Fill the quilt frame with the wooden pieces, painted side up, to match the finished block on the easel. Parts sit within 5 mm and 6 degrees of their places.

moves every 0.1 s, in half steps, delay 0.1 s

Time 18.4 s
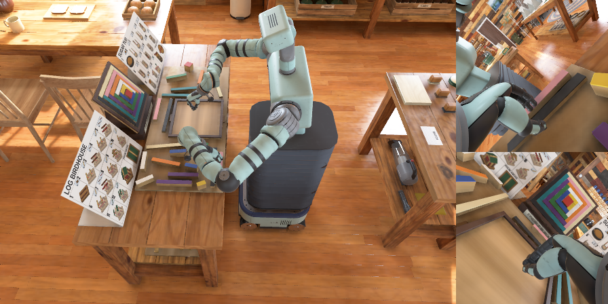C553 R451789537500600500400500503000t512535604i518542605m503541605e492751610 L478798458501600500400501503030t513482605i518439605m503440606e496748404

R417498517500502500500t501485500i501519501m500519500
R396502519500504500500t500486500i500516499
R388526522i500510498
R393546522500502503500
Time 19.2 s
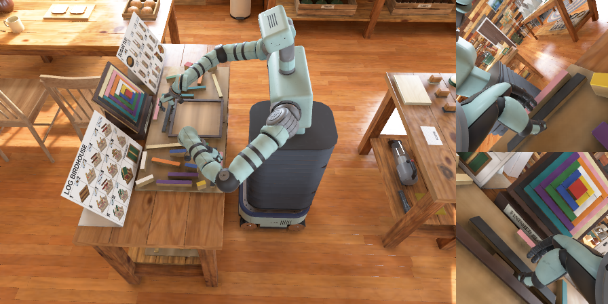C553 R415799544501600500400501505030t513518604i518561606m503561605e488752600 L478799458501600500400501503030t513482605i518439605m503440606e496748404

hold
hold
R501506501
R500512500500502500500
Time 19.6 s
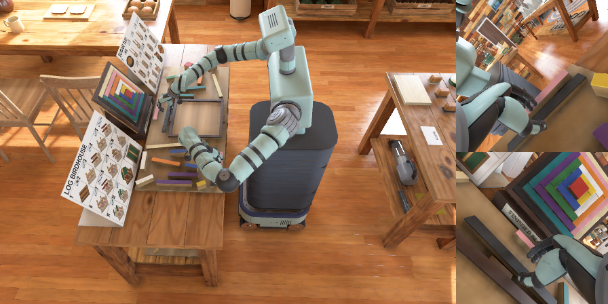C553 R414799545500600500400500505030t513518604i518561606m503561605e488753599 L478798458501600500400501503030t513482605i518439605m503440606e497748404

R501510499
R503506500
R500502500
R497500500
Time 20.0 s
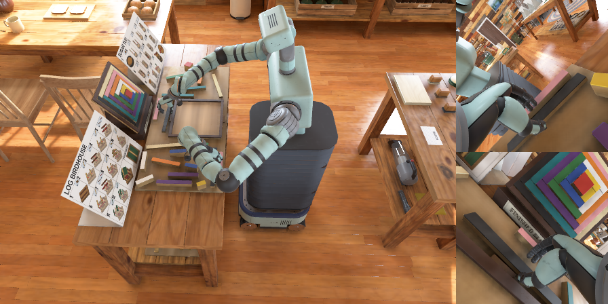C553 R413802545500600500400500506030t513518604i518561606m503561605e488754598 L478799458501600500400501503030t513482605i518439605m503440606e497748404

R496502502
R499504501
hold
hold
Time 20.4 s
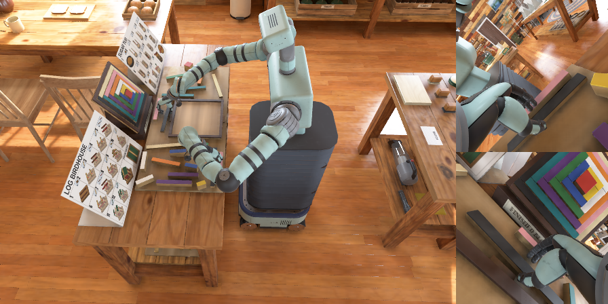C553 R412803545500600500400500506030t513518604i518561606m503561605e488754597 L478799458501600500400501503030t513482605i518439605m503440606e497748404

hold
Rt500505500i500494500m500495500
R501498501497500500500
Rt500505500i500493500m500495500
Rt500505500i500493500m500495500
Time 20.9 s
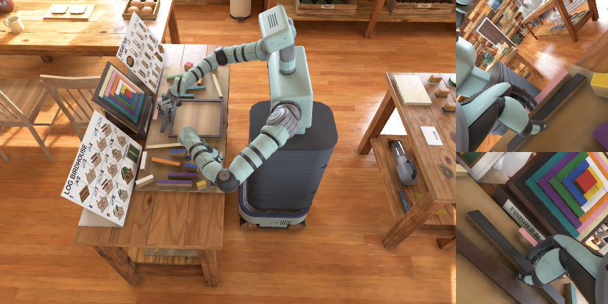C553 R412804544500600499400500506022t513522604i518556606m503557605e488755598 L478799458501600500400501503030t513482605i518439605m503440606e497748404

Ri500493500m500495500
Rt500502500i500497500m500495500
Ri500496499m500499500
Rt501509498i499493498m500498499
Rt501516495i499489496m500497498
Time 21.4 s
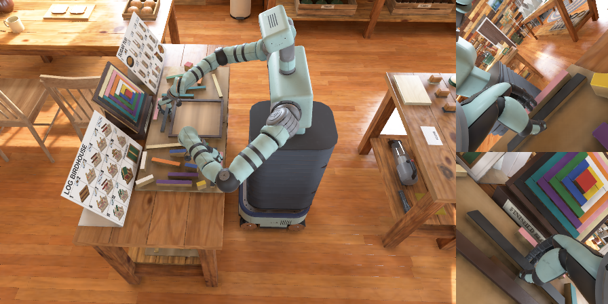C553 R412804545500600499400500506017t513523605i518552606m503553606e488755598 L478799458501600500400501503030t513482605i518439605m503440606e497748404

Rt502520493i499487495m500495497
R503494500
R503490500i499486495m500494498
R503478503t502518494
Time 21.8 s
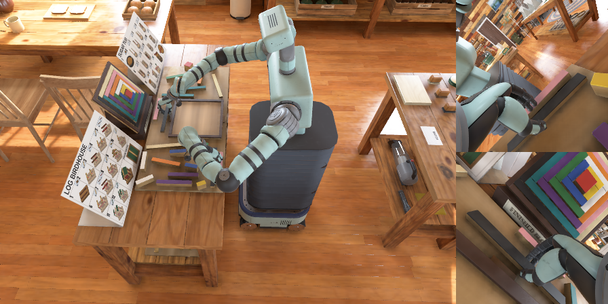C553 R412803544500600499400500506014t513525604i517551606m503552605e488755598 L478799458501600500400501503030t513482605i518439605m503440606e497748404

R507464501
R530436497e495470520
R559418494500498500500
R592444491
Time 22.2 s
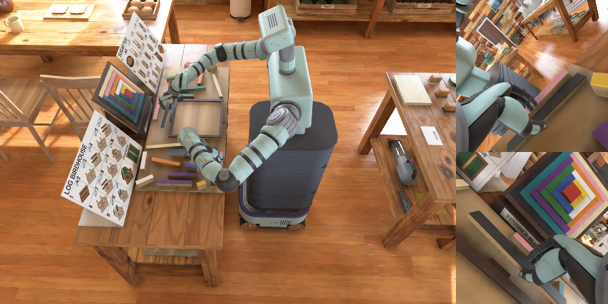C553 R417793544499600499400499506014t513525604i517551606m503552605e488751601 L478799458501600500400501503030t513482605i518439605m503440606e496748404

R614478490
R624494491501498499500
R626498490
R625500487
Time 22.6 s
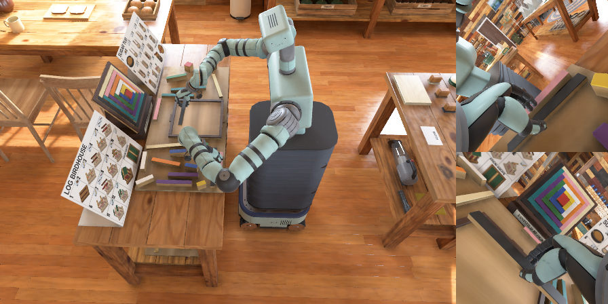C553 R441788542498600499400498505014t513525604i517551606m503552605e492750610 L478798458501600500400501503030t513482605i518439605m503440606e497748404

R625500487
R627514488501498496500
R624528489
R600532491
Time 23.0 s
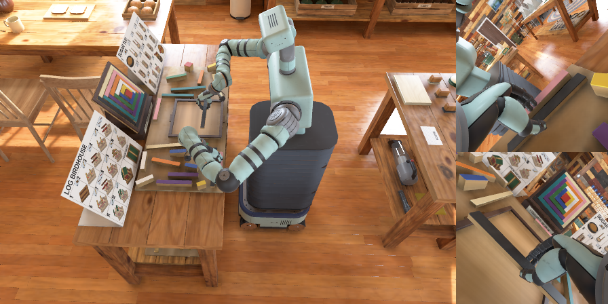C553 R468791539499600499400499504014t513525604i517551606m503552605e495753613 L478798458501600500400501503030t513482605i518439605m503440606e496748404

R569528493
R538516497
R514504499t501518494
hold
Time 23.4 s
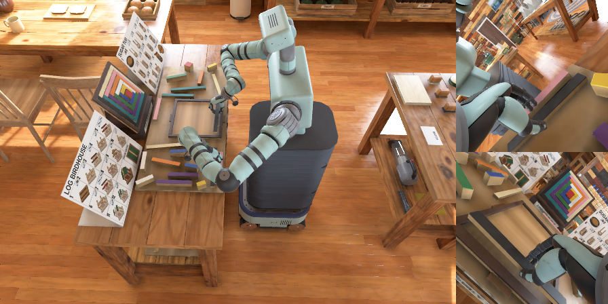C553 R481796537500600500400500504014t513525604i517551606m503552605e497759611 L478798458501600500400501503030t513482605i518439605m503440606e496748404

hold
R500514500492496503500 L497508500
R500528500486496506500e531516528 L494516500499502501500
R502518504490496505500e522506523 L503510503
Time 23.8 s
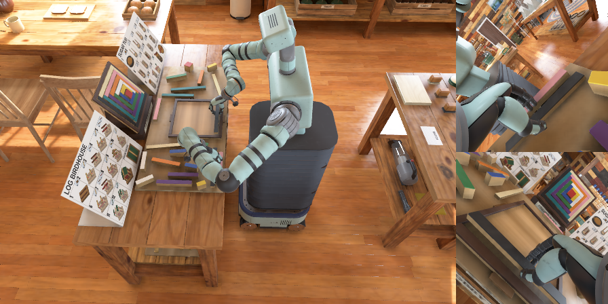C553 R480799537499600496400499502014t512525604i517551606m503552605e499760612 L477800458501600500400501503030t513482605i518439605m503440606e496749404

R503504508497498500500e511496515 L513500501
R504500504502500491500 L513498501
R503502500506500484500 L508498500
R503504497505500483500 L500500500
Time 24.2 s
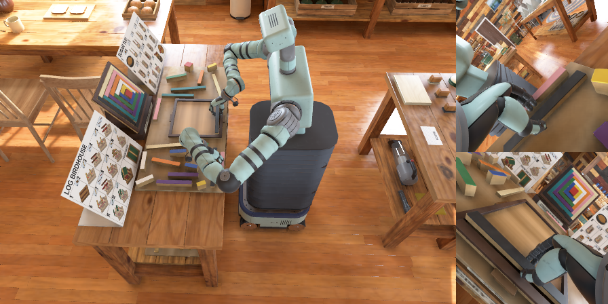C553 R481801538502600495400502501014t512525604i517551606m503552605e501760615 L479801458500600500400500504030t513482605i518439605m503440606e497750404

R503504497502500483500 L492504500m500499500
L489504501
L490502502
L494504500
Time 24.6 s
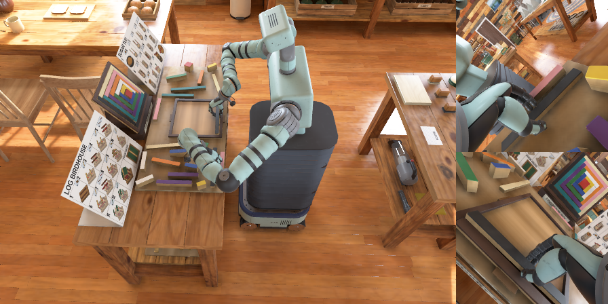C553 R481801538511599496401511501014t511525604i517552606m503552605e499758614 L477802458501600500400501504031t513482605i518439605m503439606e497750405

L499508501
Lm500499500
L503504500
R503500500500500500500
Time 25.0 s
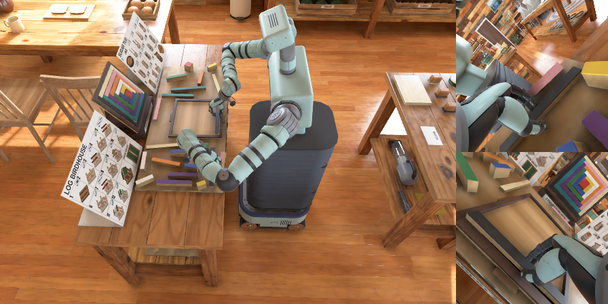C553 R481801538511599496401512501014t511525604i517552606m503552605e499758614 L476804458501600500400501504030t513482605i518439605m504440605e496751406

hold
hold
hold
L508494500
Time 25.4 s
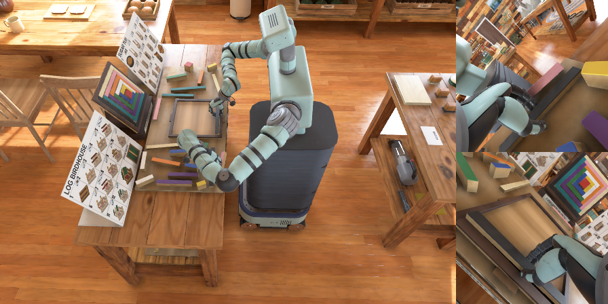C553 R481801538512599496401512501014t512525604i517552606m503552605e499758614 L476804458500600500400500504031t513482605i518439605m504439605e496751406

L513490501
L510488501
L503490500
hold
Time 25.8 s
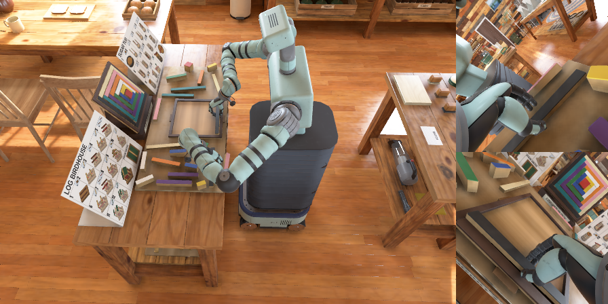C553 R481801538512599496401512501014t512525604i517552606m503552605e499758614 L477802458500600500400500503031t513482605i518439605m504439605e497750405

L497500500
L497504500
L500508500
hold
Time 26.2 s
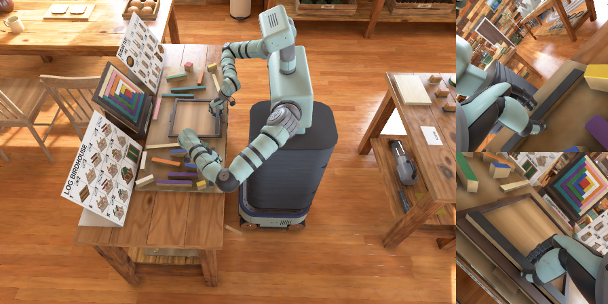C553 R481801538512599496401512501014t512525604i517552606m503552605e499758614 L477803458500600500400500504031t513482605i518439605m504439605e496750405

hold
hold
hold
hold
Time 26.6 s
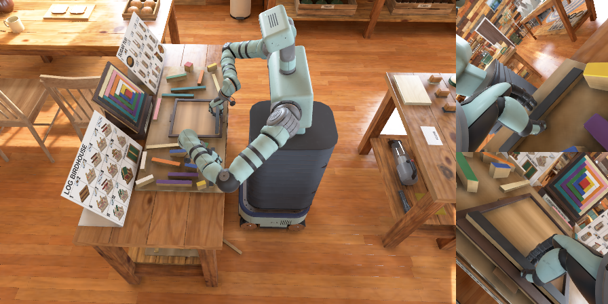C553 R481801538512599496401512501014t512525604i517552606m503552605e499758614 L477804458500600500400500504031t513482605i518439605m504439605e497751405

hold
hold
hold
R506502500t501510497i500492497m500496498 L501498501t500494500i500504501m500505500
R508500500t500501500i500499500m500499500 L501500501501500501500
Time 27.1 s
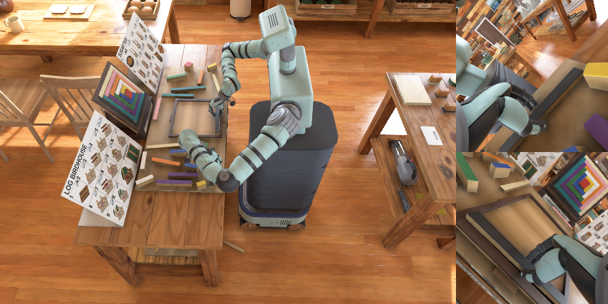C553 R481801538512599496401512501014t512525604i517552606m503552605e499758614 L477804458500600500400500504030t513482605i518439605m504439605e497751405

Rt500499500i500501500m500501500 Lt500494500i500504500m500505500
Rt500498500i500501500m500502500 Lt500495500i500507500m500505500
Rt500498500i500502500m500502500 Lt500496500i500507500m500505500
R504496498t500497500i500502500m500503500 Lt500495500i500506500m500505500
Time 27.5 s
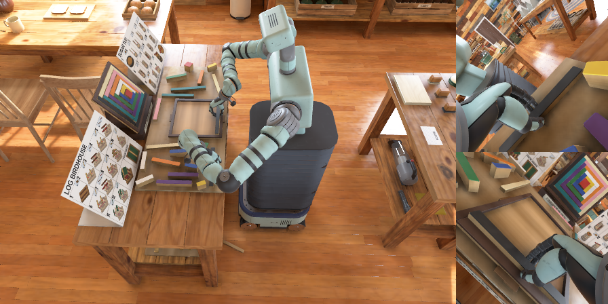C553 R482801537512599496401512501018t512524604i517554606m503554606e499758614 L477804458500600501400500504018t513476605i518445606m504445605e497752405

R504484498t500491500i500510499m500507500 Lt500496499i500503499m500501500
R499468504t501491501m501508500 Lt501488496i500506497m500502498
R484452526500496503500t501495500i501507499 Lt501482494i499510496m500504498
R468446552500494503500i501502499m501503499 Lt502481493i499511496m500505497
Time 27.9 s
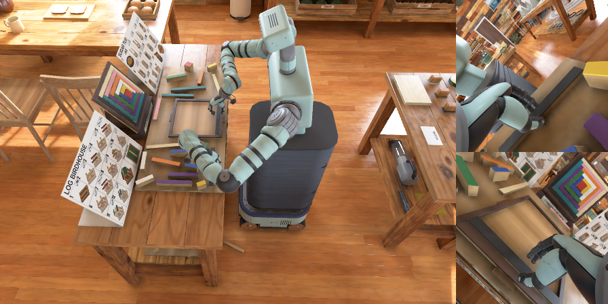C553 R481797538511599496401511501033t512516605i517562606m503561606e498756614 L477804458500600501400500504016t513475605i518447605m503446605e497752405

R457464580499490504500i501500500 L503494503i499512496m500507498
R452486603500488506500 L503490503
R463496612502486507500 L504478501i500513496
R477498612500486508500i500499500 L503464500t501483494
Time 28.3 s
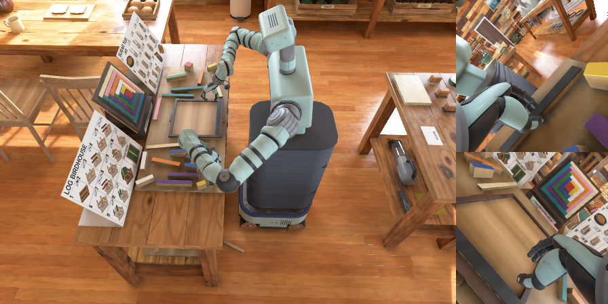C553 R472791558508600497401508493034t512516604i518563605m504563605e509746630 L477803458500600501400500504014t513474604i517447605m503447605e497751405

R495498609500486508500 L501450496500496500500
R509500609502486507500 L502442491500490500500
R526518608500486506500 L503454476500474500500
R539536603500486506500 L502476459500454500500
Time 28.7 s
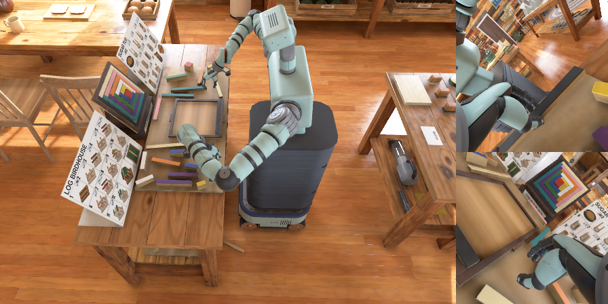C553 R471792582503600499402503482034t512516604i518563605m504563605e533730645 L477792457499600500400499497014t513474604i518447606m503447606e496744402

R542536582502488504500 L503490446500440500500e556496451
R535530556500492503500 L504496439501434499500
R521518527 L503498438501432499500
R507504507 L501498439500434500500
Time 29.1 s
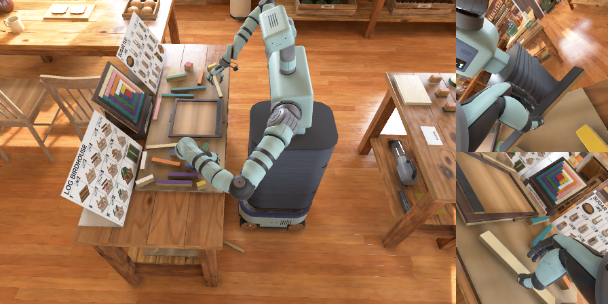C553 R479799599500600499403500474034t512516604i518562605m504563605e547715646 L477790445500600500412500452014t513474604i519447606m503447606e508741391

L503498440500434500500
L506498440500432500500
L506498440500432500500
L504498442500434500500
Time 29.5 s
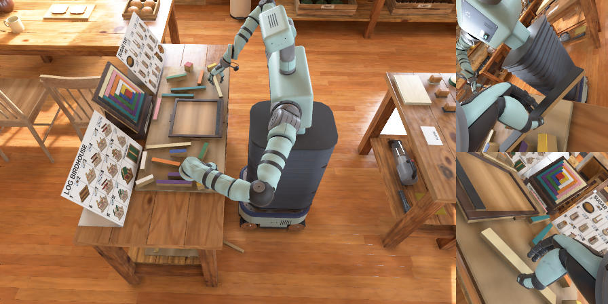C553 R479800599500600499403500474034t512516604i518562605m504563605e547714646 L477790431500600500448500415014t513474604i519447606m503447606e524734382

L503500443500436500500
L503506449500442500500
L503524464500460500500
L503540481499478501500
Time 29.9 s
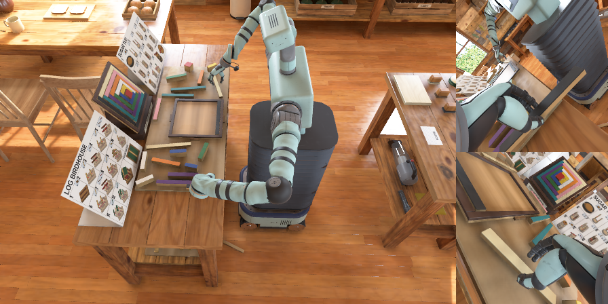C553 R479800599500600499403500474034t512516604i518562605m504563605e547714646 L478792420500600500491500400014t513474604i519447606m503447606e537723379

L502542491
L501532499
L501516501500500500500
hold
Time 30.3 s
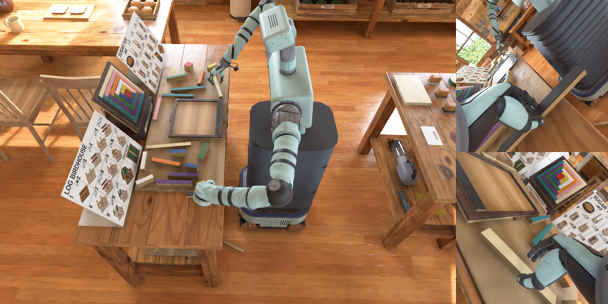C553 R479800599500600499403500474034t512516604i518562605m504563605e547714646 L477801418500600500497500400014t513474604i519447606m503447606e538726378

Lt503483494m501507497
hold
R503500500t500502500i500497500m500498500 L501500501
R501512499501500501500t500504500i500495500m500496500 L501508501
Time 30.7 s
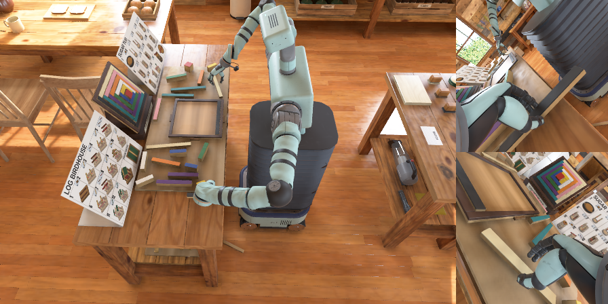C553 R479800599500600499403500474034t512516604i518562605m504563605e547714646 L478801418500600500498500400014t513474604i519447606m504447605e538727378

R501524499i500495500 L503518500
R501518501t500504500i500495500m500496500 L503520500
Rt500503500i500495500m500496500 L501516501
R503498500t500503500i500495500m500496500 L501510501
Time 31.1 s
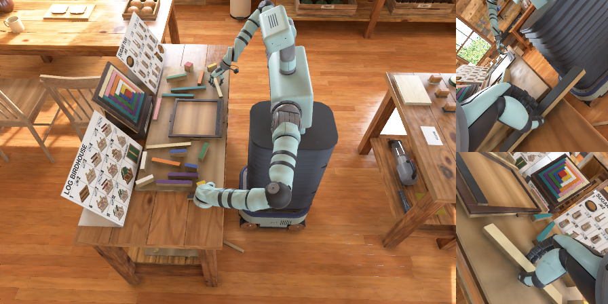C553 R479804599500600500403500474025t513520604i518557605m504559605e547718647 L478805418500600500498500400014t514474604i519447606m504447605e538730378

Rt500503500i500495500m500496500 L503504500
Rt500504500i500495500m500496500 L501500499
Rm500496500
Rt500499500i500500499m500496500
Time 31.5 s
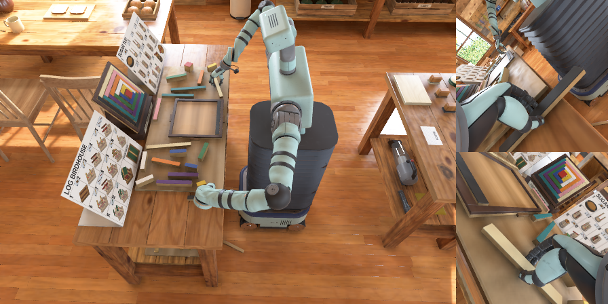C553 R479804599500600500403500474018t513523604i518552606m504554605e547719647 L477807418500600500498500400014t514474604i519447606m504447605e537732378

Ri500500499m500496500
R503496500t500502499i500497499m500501500
R503492500t501510498i500493499m500500499
R500480500t501517496i499489497m500498499
R500468500t502519495i499487496m500495498
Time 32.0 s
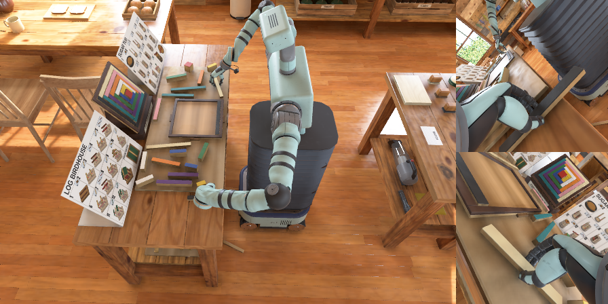C553 R479803599500600500403500474017t513522604i518551605m504553605e547718647 L477807418500600500498500400014t514474604i519447606m504447605e537732378

R504456498500496500500i499487495
R505450494500488500500m500494498
R508462485500470500500
R509480478499452499500
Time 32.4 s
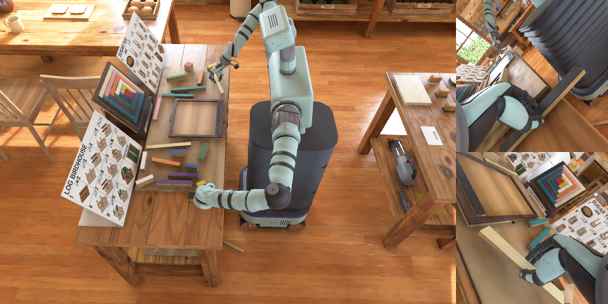C553 R479795598500600500405500470015t512524604i518551606m504552605e548710645 L477807418500600500498500400014t514474604i519447606m504447605e537732378

R509494476499440499500
R509498473500436500500
R509498473500436500500
R510498471497436500500
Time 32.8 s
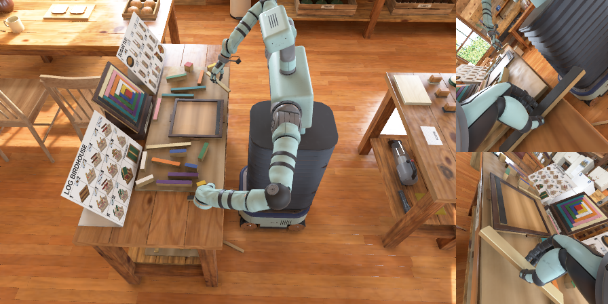C553 R481792593500600501425501434015t512524604i518551605m503552605e547709645 L477807418500600500498500400014t514474604i519447606m504447605e537732378

R510498468497434500500
R510496468499434501500
R510498471500438500500
R509506476500444500500
